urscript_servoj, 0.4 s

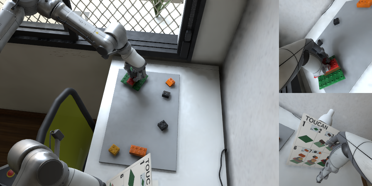R joints 98 27 -62 88 -116 95 -103, 601 100 1029, 0 0 -100, 100 0 0, 104, tips 9 -10 133, 25 112 135, 7 113 135, -11 113 131. L joints 36 107 -60 101 102 -32 -3, 514 665 844, -8 7 -99, -99 14 9, 7, tips 17 -39 133, 25 -59 134, 6 -64 136, -11 -46 60. Torso joints 608. Base. Camera 773 -36 1764, -18 55 -81, 94 33 1
servoj([1.7169, 0.4770, -1.0857, 1.5291, -2.0292, 1.6641, -1.8032]) # right
rq_move(0) # right
set_thumb([0.009, -0.010, 0.133]) # right
set_index([0.025, 0.112, 0.135]) # right
set_middle([0.007, 0.113, 0.135]) # right
set_ring([-0.011, 0.113, 0.131]) # right
servoj([0.6358, 1.8595, -1.0529, 1.7621, 1.7746, -0.5582, -0.0576]) # left
rq_move(238) # left
set_thumb([0.017, -0.039, 0.133]) # left
set_index([0.025, -0.059, 0.134]) # left
set_middle([0.006, -0.064, 0.136]) # left
set_ring([-0.011, -0.046, 0.060]) # left
set_torso([0.608])
set_base([0.000, 0.000, 0.0000])

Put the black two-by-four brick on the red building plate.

servoj([0.6365, 1.8585, -1.0553, 1.7756, 1.7010, -0.5708, 0.0141]) # left
rq_move(255) # left
set_thumb([0.020, -0.064, 0.121]) # left
set_index([0.023, -0.048, 0.129]) # left
set_middle([0.006, -0.048, 0.128]) # left
set_ring([-0.011, -0.045, 0.061]) # left
